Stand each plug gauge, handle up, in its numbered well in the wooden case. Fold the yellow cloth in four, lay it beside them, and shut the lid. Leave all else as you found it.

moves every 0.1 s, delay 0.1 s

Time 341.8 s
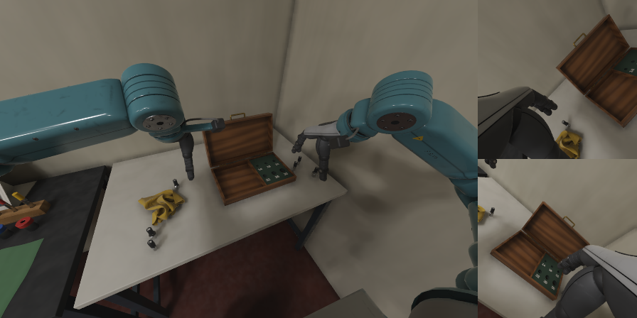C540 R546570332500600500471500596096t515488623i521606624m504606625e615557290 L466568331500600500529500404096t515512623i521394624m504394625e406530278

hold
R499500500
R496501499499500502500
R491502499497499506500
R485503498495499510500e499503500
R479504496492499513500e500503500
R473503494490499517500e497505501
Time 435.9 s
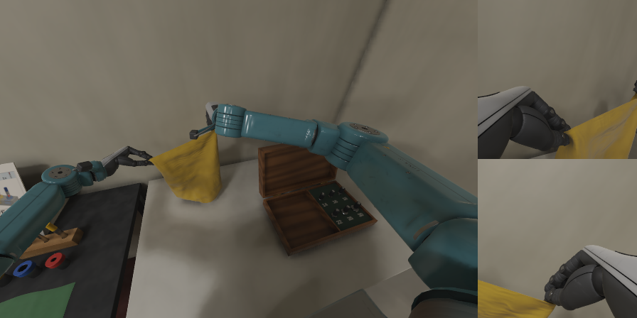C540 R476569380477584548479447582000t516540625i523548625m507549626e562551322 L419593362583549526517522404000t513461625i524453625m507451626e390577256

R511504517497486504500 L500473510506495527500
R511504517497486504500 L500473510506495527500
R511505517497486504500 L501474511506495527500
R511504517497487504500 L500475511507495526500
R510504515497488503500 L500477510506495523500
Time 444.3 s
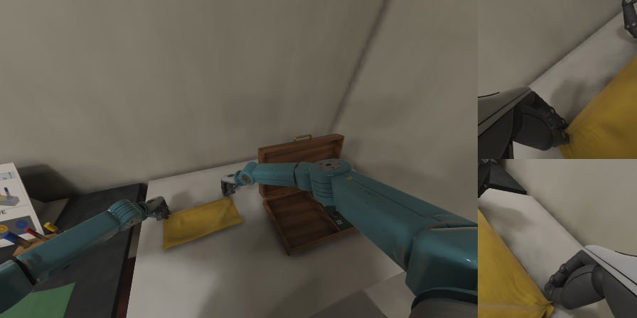C540 R484654370486598489438500579000t517542624i524550625m507548626e555573316 L422654343517599502515500401000t514460625i524452625m507452626e391581254

Rt499511496
Rt498504498i500501500m500501498 Lt502493497i500499500m499499498
Rt498490500i501512501m500514500 Lt501507499i501487502m500487499
Rt498484500i501520500m500521500 Lt501518500i500478501m500482500
R500500500500499500500t498481500i500517500m499519500 Lt501519499i500479500m500479500
Rt499485500i499513499m499514499 Lt500514500i499485499
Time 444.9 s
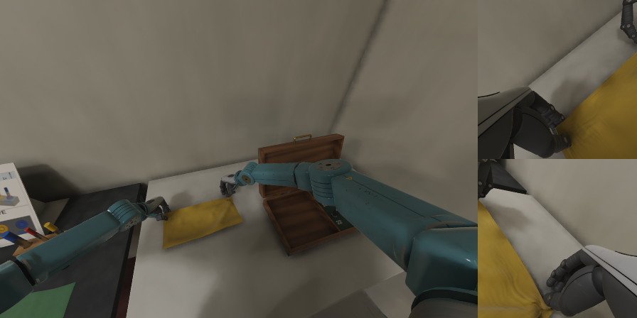C540 R485654370486598489438500579016t516532624i525564626m507564626e555573316 L421654342517599502515500401017t515470625i525439628m507438625e391581254

Rt499492500m500506500 Lt500505500i499492499
Lt500501500m500498500
Ri500501500 Li500499499
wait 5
R500499500 L500499500
R500494501 L499494500
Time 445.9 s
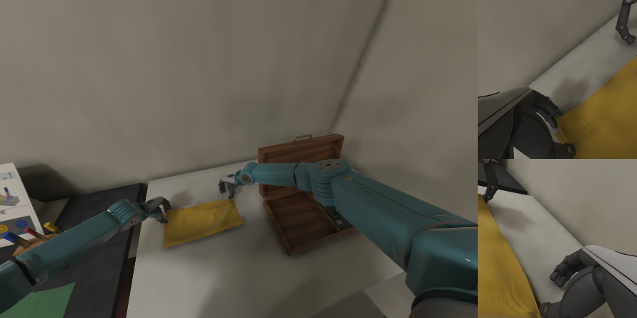C540 R485654370486598489438500578036t515521624i524572625m507573626e555573316 L422654342517599502515500401036t515478624i524428625m507428625e391581254

R501488502 L498487501
R498480501501497500500 L502480500500504500500
R494477498502493499500 L508477497501509501500
R488483492502488499500 L518483493501516502500
R482493486502483499500e492496502 L528493489501522503500e496490504
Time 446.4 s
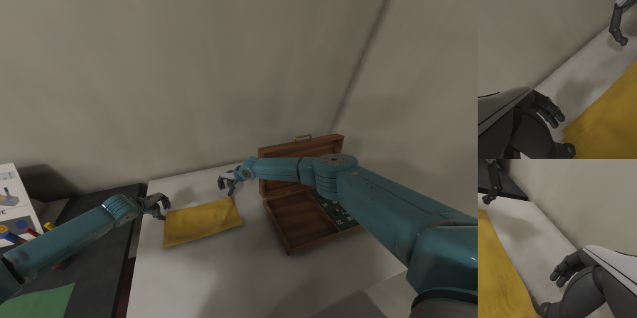C540 R484647370487599490434499575036t515521624i524572625m507573626e558569317 L423647342516599502509501400036t515478624i524428625m507428625e388577253

R479498482503480499500 L533499488502525503500e499491506
R479500482504479498500 L534501487502526503500
R479501481504480498500 L534500486501527503500
R479501481503480499500 L534500486501527504500
R479501481503479499500 L534501486502527504500
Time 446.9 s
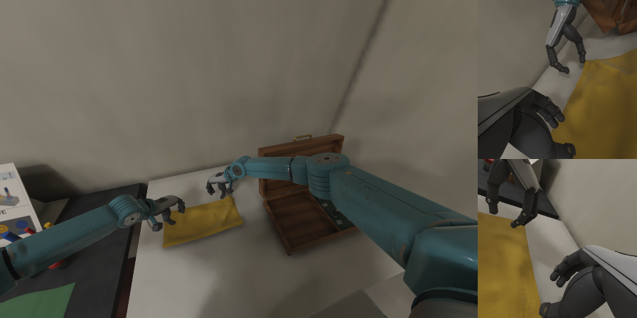C540 R473645362493599492413498548036t515521624i524572625m507573626e552569317 L439645335511599499465503406036t515478624i524428625m507428625e388573256

R479501482504479498500 L534501486502527503500
R479500482504480498500 L535500486501527503500
R479500481503480499500 L534500486501527503500
R481501483503481499500 L532500487502525503500
R483501485503484499500 L527500489502521503500
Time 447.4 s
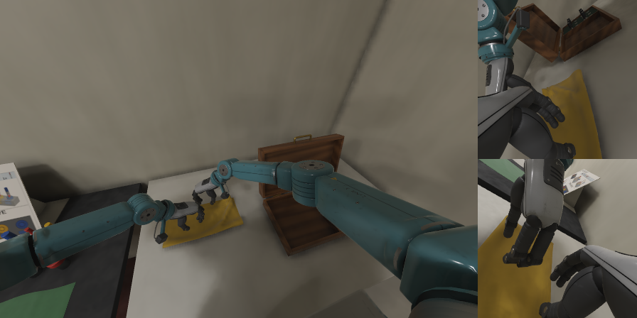C540 R461646351498600497400499509036t515521624i524572625m507573626e539573314 L458645327503600499421501438036t515478624i524428625m507428625e394572264

R488500489502488499500 L519500492501515502500
R493500493501493499500 L512501495500509501500
R497500497501497500500 L506500498500504500500
hold
R500500500 L500500500
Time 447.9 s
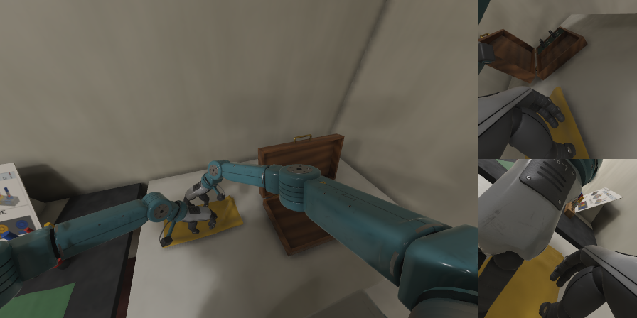C540 R457646347500600500400500494036t515521624i524572625m507573626e535573312 L466645324500600500411500455036t515478624i524428625m507428625e398572266

hold
hold
R500500501 L500505501500501500500
R501500502500501500500 L499511502e505503503
R501500503500502500500 L499518503500502500500
R502500504500503500500 L499522505500503500500
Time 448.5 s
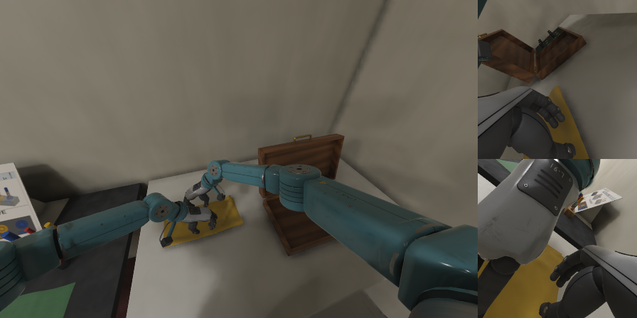C540 R457646347500600500400500494036t515521624i524572625m507573626e535573312 L466648324500600500410500456036t515478624i524428625m507428625e399573266

R501500504500503500500 L499520503
R501500503 L499514502500502500500
L499507502
hold
hold
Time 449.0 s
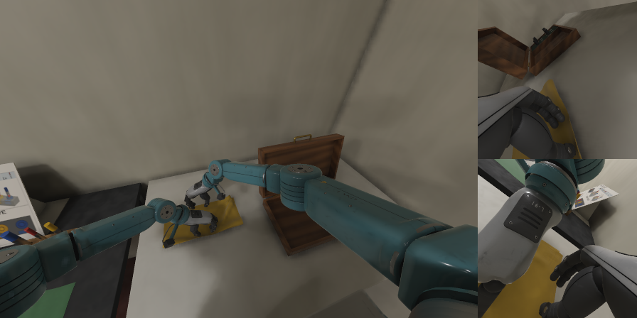C540 R457645349500600500400500498036t515521624i524572625m507573626e535573313 L465655326500600500409500459036t515479624i524428625m507428625e403578267

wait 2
Lt500495500i500504500m500504500
hold
Li500504500m500505500
Lt500495500i500504500m500504500
Li500504500m500504500
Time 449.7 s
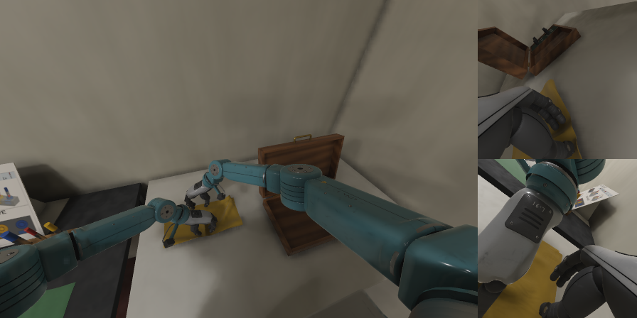C540 R457645349500600500400500498036t515521624i524572625m507573626e535573313 L465655326500600500409500459028t515475624i524432625m507432625e403578267

Lt500496500i500504500m500504500
Lt500495500i500504500m500504500
Li500504500m500504500
Lt500495500i500504500m500505500
Lt500495500i500504500m500505500
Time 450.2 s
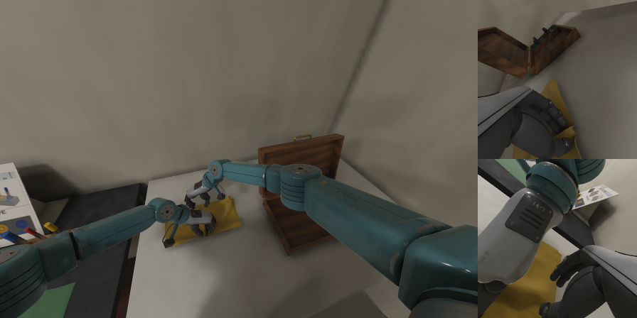C540 R457645349500600500400500498036t515521624i524572625m507573626e535573313 L465655326500600500409500459016t515470625i524438625m507438625e403578267

Lt500495500i500504500m500505500
Lt500495500i500504500m500505500
Lt500495500i500504500m500505500
Lt500494500i500505500m500505500
Lt500493499i500505500m500505500
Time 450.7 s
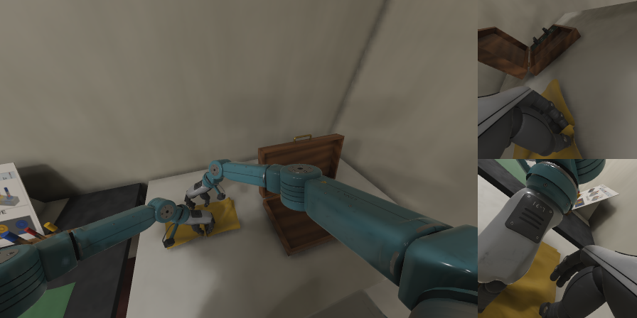C540 R457645349500600500400500498036t515521624i524572625m507573626e535573313 L465655326500600500409500459005t515465625i524444625m507445625e403578267

Lt500497499i500506500m500506500
Li499506499m499506500
Li499507498m499502499
Lt501492498i499503499m499502499
Lt502487497i499504499m500503498
Lt502483495i498505498m500506497
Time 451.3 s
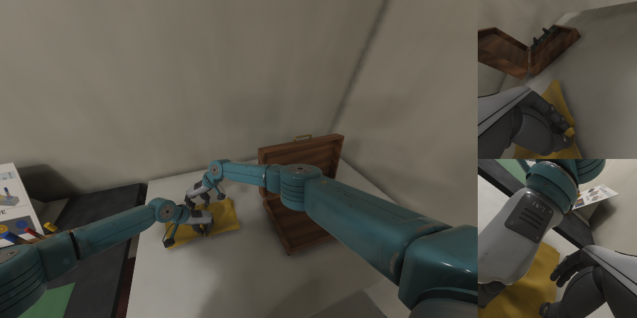C540 R457645349500600500400500498036t515521624i524572625m507573626e535573313 L465655326500600500409500459001t514465625i525449626m506449626e403578267

hold
L500500499
L500495499
L500485499
L500474500i498506498
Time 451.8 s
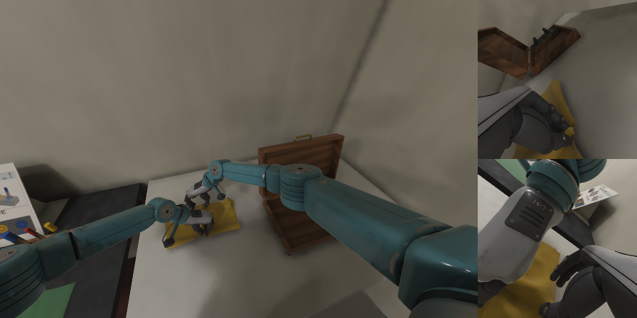C540 R457646349500600500400500498036t515521624i524572625m507573626e535573313 L465654326500600500409500459000t514464625i524449626m507449626e403577267

L499472500
L500478500
L500487500
hold
L500499500
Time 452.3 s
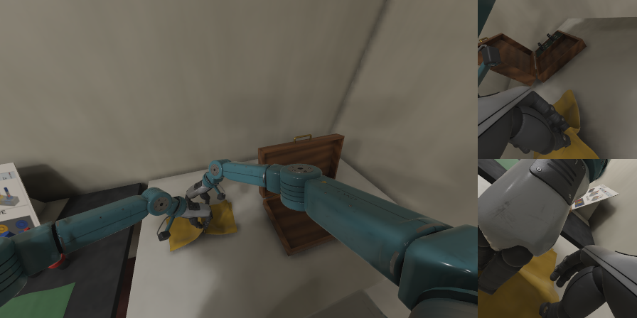C540 R457645349500600500400500498036t515521624i524572625m507573626e535573313 L465643326500600500409500459000t514464625i524449626m507449626e398571267

hold
hold
R500504498t500495500i500505500m500505500
R501510495
R501518494
R501523495
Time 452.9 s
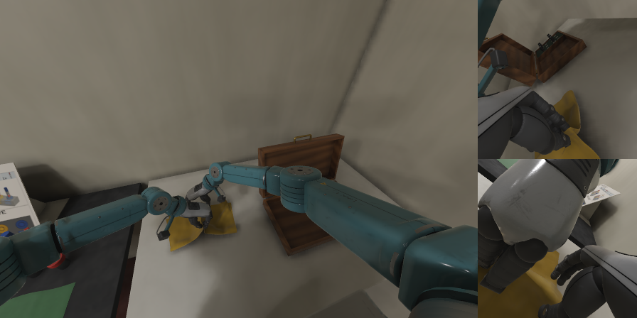C540 R457648347500600500400500498044t515517624i524577625m507577626e535574312 L465643326500600500409500459000t514464625i524449626m507449626e398571267

R500520497
R500515499
hold
R500503500
hold
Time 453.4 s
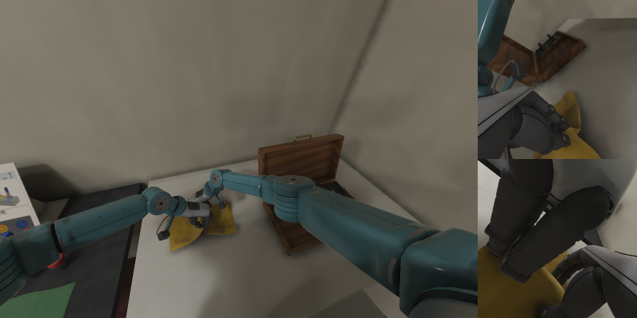C540 R457655347499600500400499498046t515516624i524577625m507576625e531579309 L465643326500600500409500459000t514464625i524449626m507449626e398571267

hold
Rt500504500i500498500m500498500
Rt500506500i500495500m500495500
hold
Rt500505500i500496500m500496500
Rt500504500i500496500m500496500
Rt500504500i500496500m500496500
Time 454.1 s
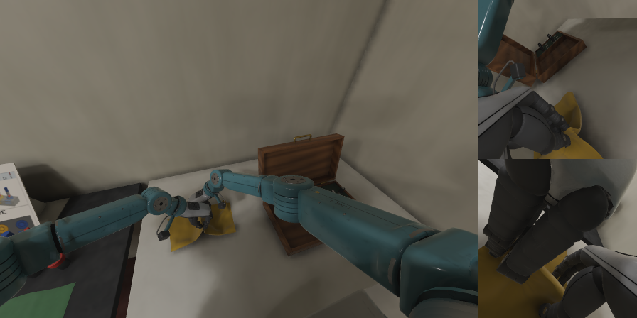C540 R457655347500600500400500498036t515520624i524572625m507571625e531579308 L465643326500600500409500459000t514464625i524449626m507449626e398571267

Rt500504500i500496500m500496500
Rt500505500i500496500m500496500
Rt500505500i500496500m500496501
Rt500505500i500496500m500496501
Rt500505500i500496500m500496500
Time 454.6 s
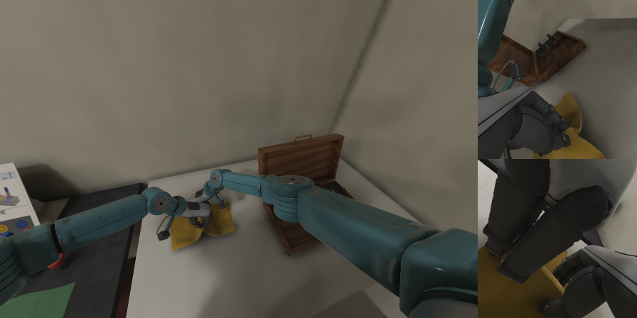C540 R457655347500600500400500498026t515524625i524566625m507565625e531578308 L465643326500600500409500459000t514464625i524449626m507449626e398571267

Rt500505500i500495500m500495500
Rt500505500i500495500m500495500
Rt500506500i500495500m500495500
Rt500506500i500495500m500495500
Rt500506500i500495500m500495500
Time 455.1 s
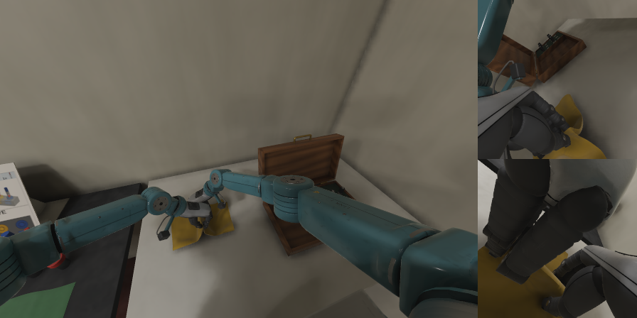C540 R457655347500600500400500498014t515530625i524560625m507558625e531578308 L465643326500600500409500459000t514464625i524449626m507449626e398571267

Rt500506499i500495500m500495500
Rt500507499i500495500m500495500
Rt500506500i500494500m500495500
Rt500505500i500494500m500495500
Rt500501500i500493499m500494500
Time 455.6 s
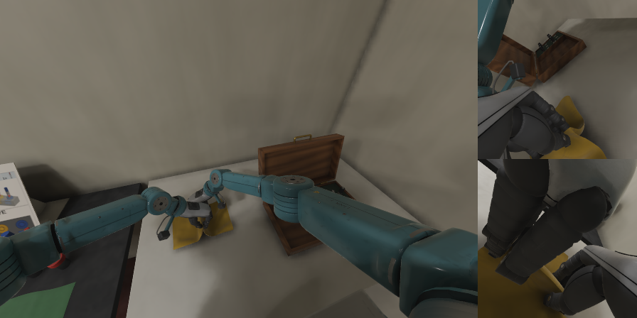C540 R457655347499600500400499498002t515535625i524553626m507552626e531578308 L465643326500600500409500459000t514464625i524449626m507449626e398571267

Rt500507498i499496499m499497499
Rt501513497i498494498m499495498
Rt501518495i498493498m499494497
R502503500 L500499501
R502497501 L500496501e499494502
R501487502 L500492500
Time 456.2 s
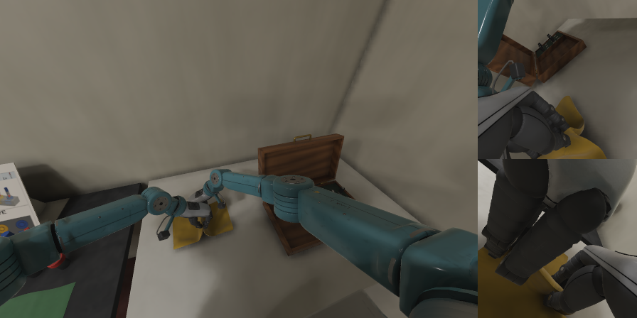C540 R457655347499600500400499498000t515535626i525550626m507550626e531578309 L465643326500600500409500459000t514464625i524449626m507449626e398571267

R500472504m498493496e514482515 L500486500
R500463504i497494498 L500482500
R501467504t502516495 L500483500
R500478503 L499489500
R500489501 L500495500
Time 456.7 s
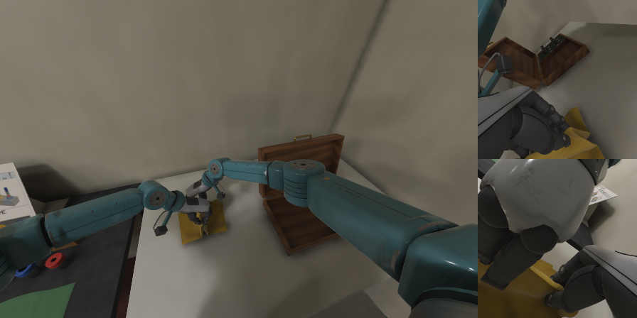C540 R457642348500600500400500498000t514536625i524550626m506550626e538571315 L465636326500600500409500459000t514464625i524449626m507449626e396567268

R500496500
hold
L500500500
hold
R500497500 L500498499
R500492500 L500494499
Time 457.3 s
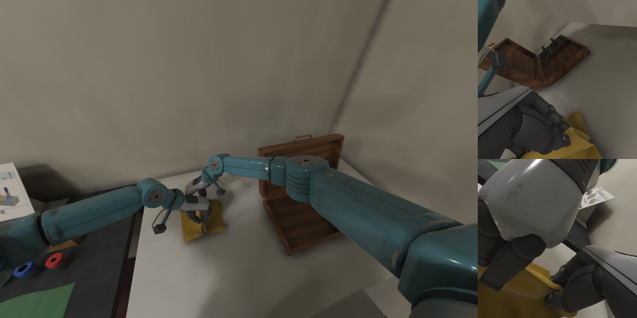C540 R457639348500600500400500498000t514536625i524550626m506550626e539569315 L465634326500600500409500459000t514464625i524449626m507449626e396566268

R500483500 L500485500
R500471500 L500476500
R499460500 L499467500500499500500
R497451500500499500500e505472509 L498460500500498500500e491476501
R491455500500495500500e494475506 L494463501500495500500
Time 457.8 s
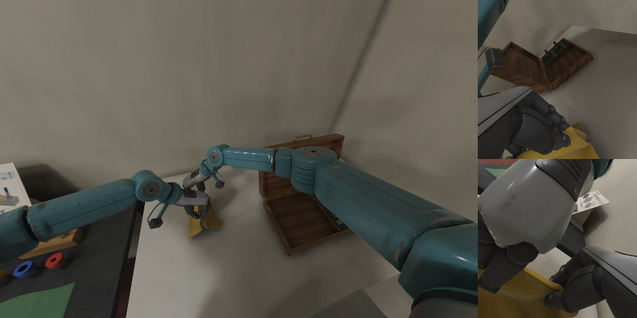C540 R457627348500600500400500498000t514536625i524550626m506550626e542563318 L465624326500600500409500459000t514464625i524449626m507449626e393561268

R482469499500490500500 L490475502500490500500
R478485498499488499500 L488488502499488500500
R482493498499491500500 L490495501499491500500
R490498499500495500500 L494499501500495500500
R497500500
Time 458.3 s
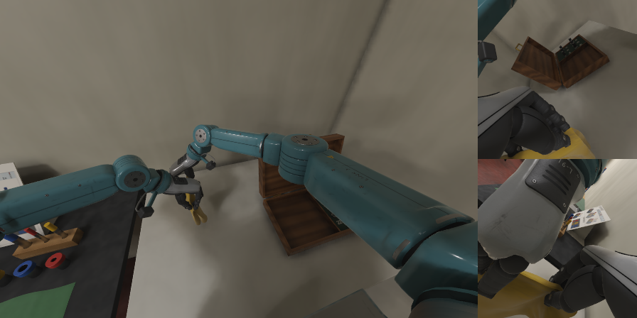C540 R450613348500600499401500483000t514536625i524550626m506550626e533556318 L461613327500600500416500446000t514464625i524449626m507449626e389553266

R499500500500499500500
hold
hold
hold
hold
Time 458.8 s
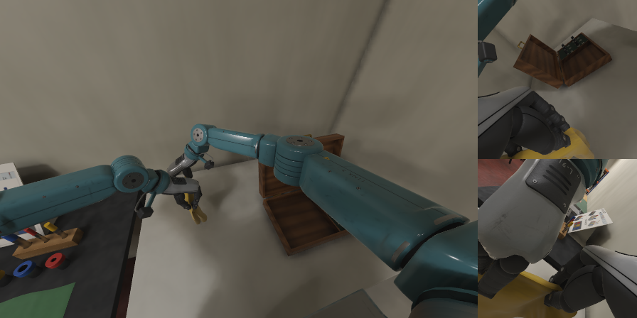C540 R448613348500600500402500481000t514536625i524550626m506550626e530556317 L460613327500600500417500444000t514464625i524449626m507449626e388553266

hold
hold
B498495500
B493486500
B488476500
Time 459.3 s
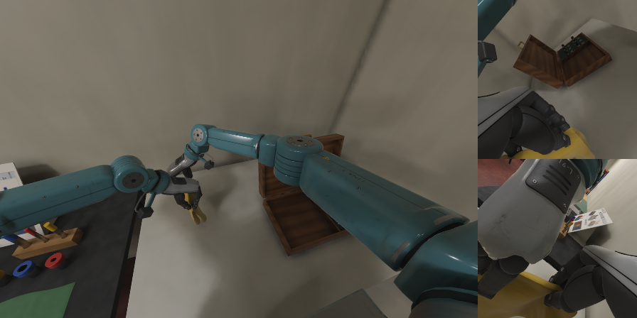C540 R449613348500600500402500481000t514536625i524550626m506550626e531556317 L460613327500600500417500444000t514464625i524449626m507449626e389553266

B483466500
B479457500
B476450501
B474446501
B472444500
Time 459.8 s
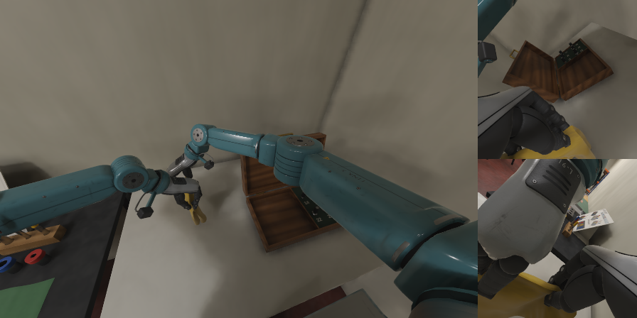C540 R449613348500600500402500481000t514536625i524550626m506550626e531556317 L460613327500600500417500444000t514464625i524449626m507449626e389553266

L500500499 B472444500
B474447500
B476451500
B479457500
B483465500
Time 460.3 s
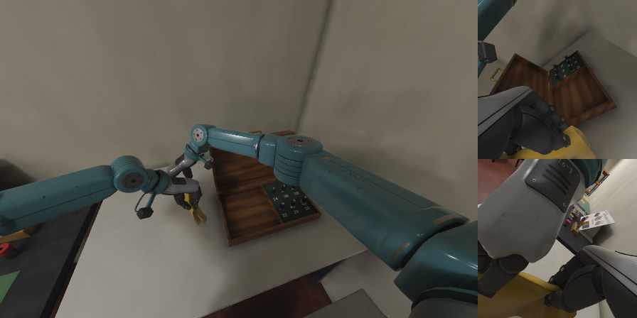C540 R448613348500600500402500481000t514536625i524550626m506550626e530556317 L460613327500600500417500444000t514464625i524449626m507449626e388553266

B488475500
B493485501
hold
hold
hold
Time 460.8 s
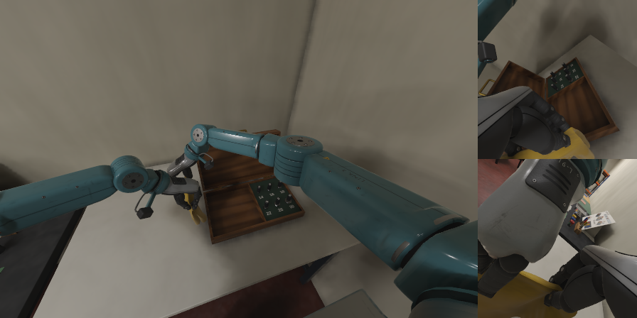C540 R448613348500600500402500481000t514536625i524550626m506550626e530556317 L460613327500600500417500444000t514464625i524449626m507449626e388553266

hold
hold
hold
hold
hold
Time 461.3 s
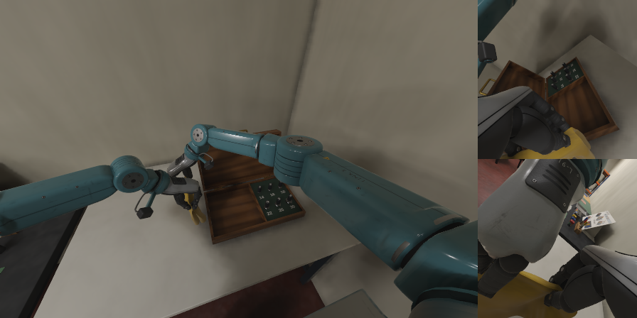C540 R448613348500600500402500481000t514536625i524550626m506550626e530556317 L460613327500600500417500444000t514464625i524449626m507449626e388553266

hold
hold
L500500500
hold
hold
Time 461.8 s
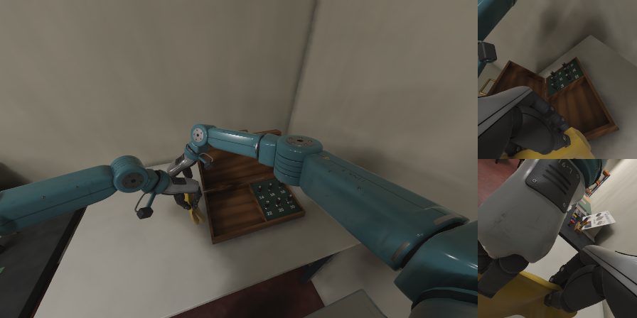C540 R448613348500600500402500481000t514536625i524550626m506550626e530556317 L460613327500600500417500444000t514464625i524449626m507449626e388553266

hold
R500500500
hold
hold
hold
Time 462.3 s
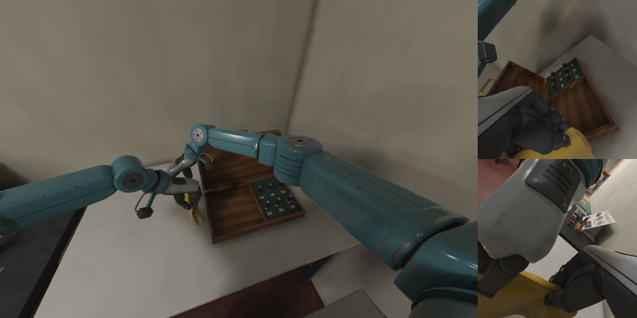C540 R448613348500600500402500481000t514536625i524550626m506550626e530556317 L460613327500600500417500444000t514464625i524449626m507449626e388553266

hold
hold
hold
hold
hold
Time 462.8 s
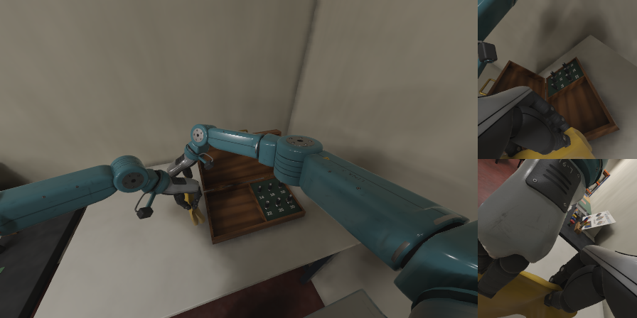C540 R448613348500600500402500481000t514536625i524550626m506550626e530556317 L460613327500600500417500444000t514464625i524449626m507449626e388553266

hold
hold
hold
hold
hold
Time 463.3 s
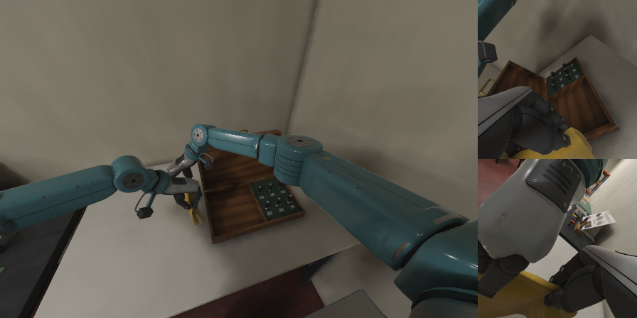C540 R448613348500600500402500481000t514536625i524550626m506550626e530556317 L460613327500600500417500444000t514464625i524449626m507449626e388553266

hold
hold
hold
hold
hold
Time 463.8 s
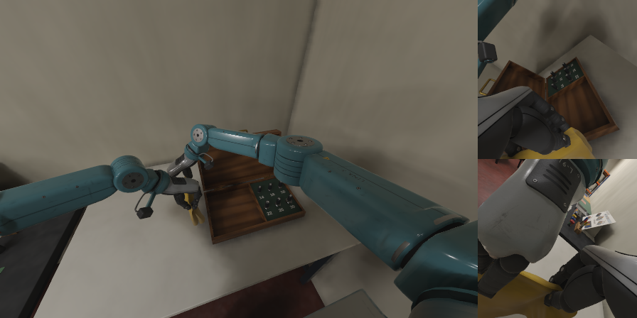C540 R448613348500600500402500481000t514536625i524550626m506550626e530556317 L460613327500600500417500444000t514464625i524449626m507449626e388553266

R505504502 L505504501
R512509504 L512509504
R523517507 L523518507
R533524510 L532525510
R538529512 L538529511
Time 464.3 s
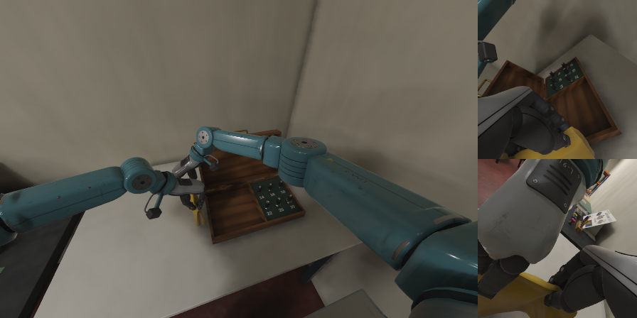C540 R455618350500600500402500481000t514536625i524550626m506550626e538560318 L467618329500600500417500444000t514464625i524449626m507449626e395558271

R540530513 L541530512
R540531512 L541531512e540517518
R540531512 L541532511
R540530512e520512497 L541532512
R540530512e517511497 L540531512
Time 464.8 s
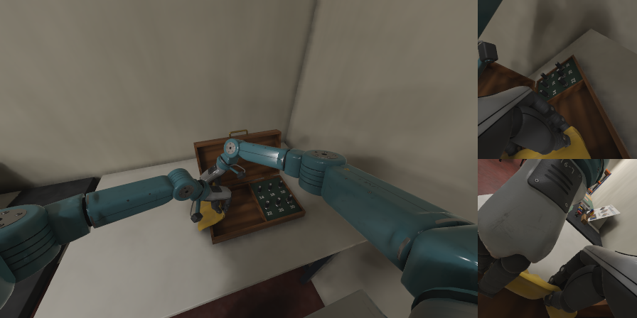C540 R474633355500600500402500481000t514536625i524550626m506550626e549568318 L486632334500600500417500444000t514464625i524449626m507449626e412565278

R538528512e513511496 L538529511
R535526511e509511495 L536527510e549522499
R530522509 L532523509e548519496
R527519508 L527520508
R521515507 L521516506
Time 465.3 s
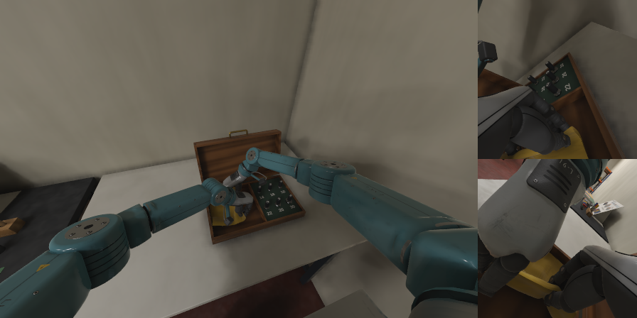C540 R493647361500600500402500481000t514536625i524550626m506550626e555573315 L505647340500600500417500444000t514464625i524449626m507449626e437575279

R515511505 L516512505
R507505503 L508506503
hold
R500501500 L500501500
hold
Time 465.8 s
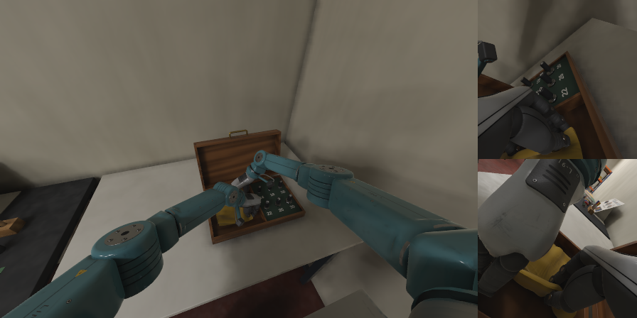C540 R500652363500600500402500481000t514536625i524550626m506550626e554575314 L512652342500600500417500444000t514464625i524449626m507448626e450577277

hold
Rt502514495i498495498m500495497 L500501500t502487496i499504498m498505497
Rt501505497i500504500m501503499 Lt502495498i500497499m499497499
Rt501496499i501512500m500512500 Lt501505499i500490500m499489499
Rt501493499i501515500m500514500 Lt501509500i500487500m500487500
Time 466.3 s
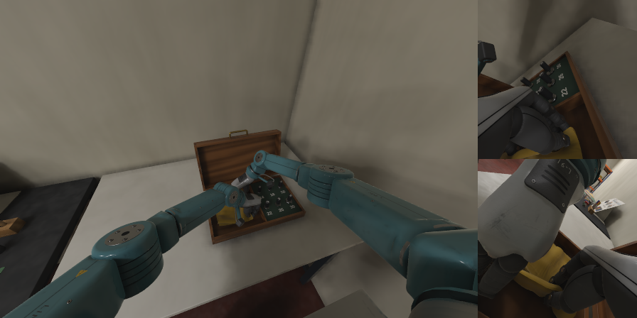C540 R500652363500600500402500481000t514536625i524550625m506550625e554575314 L512652342500600500417500444001t514463625i524447626m506447626e451577277

Rt500491500i500515498m500514500 Lt501511500i500488500m500489500
Rt500494500i499509499m500507500 Lt500506500i500494500m500495500
Rt500498500i499503500m500502500
hold
hold
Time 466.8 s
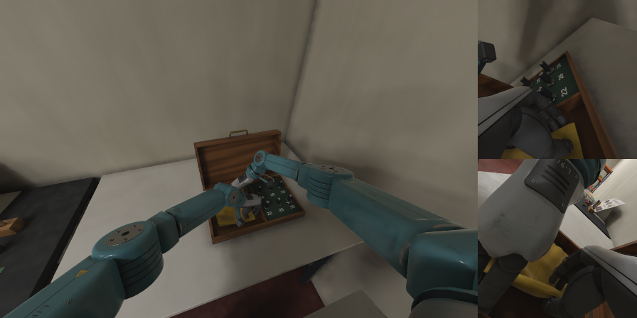C540 R500652363500600500402500481022t515528624i523566625m506565625e554575314 L512652342500600500417500444023t515472624i524434626m506434625e451578277

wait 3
R500497500 L500497500
R500491500 L500491500
R501482500 L500482500
R501472500 L500473500
R502466501500503501500 L496469498
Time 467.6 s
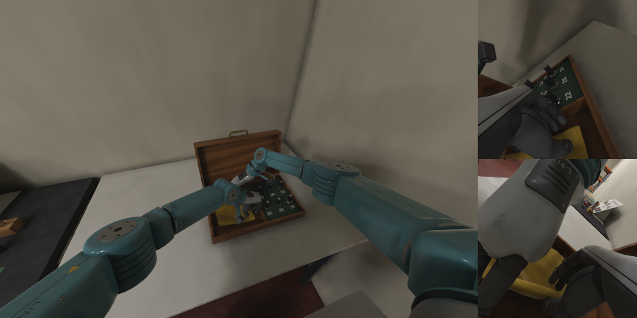C540 R500647363500600500402500481022t515528624i523565625m506565625e558574315 L512647342500600500417500444023t515472624i524434626m506434625e447576278

R504464501500507502500 L488469494500499499500
R508461502501512504500e539481501 L476473488500498499500
R511458502501518506500 L463477482501496498500e441497493
R513456501500523507500 L454479478502495498500
R514456501500525508500 L451479476502495497500
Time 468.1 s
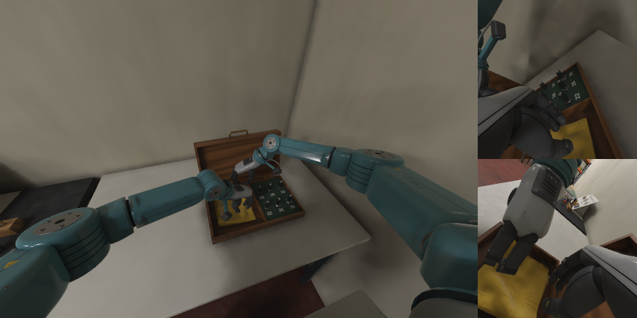C540 R504626364494600502400494503022t515528624i523565625m506565625e576564316 L500632336502600502420503441023t515472624i524434626m506434625e426570280

R512456504501526508500 L451480477501495497500
R509457508501526507500 L452483478501493498500
R505458513501526506500 L454486480501491499500
R502459518500526505500e509476499 L456490481500489499500
R498460523500527504500e498480504 L458492483500488499500
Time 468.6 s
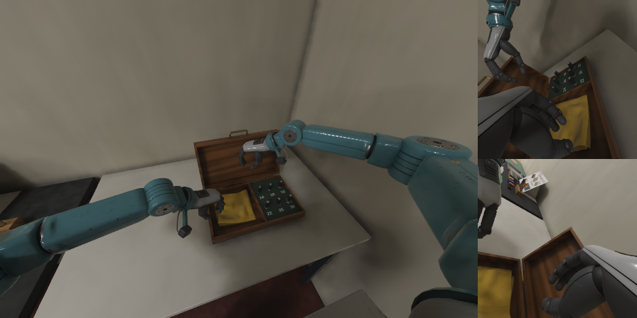C540 R509603369485598510414482547022t515528624i523565625m506565625e594553311 L474623325505600506429508430023t515472624i524434626m506434625e397569267

R494462528500527502500e487486509 L460495485500486499500
R491464532500527501500e478488513 L462498487500484499500
R489464535500528501500e470485516 L463500489500483500500
R488466538500528500500 L464500489500483500500
R487469540500527500500 L464500489499482500500
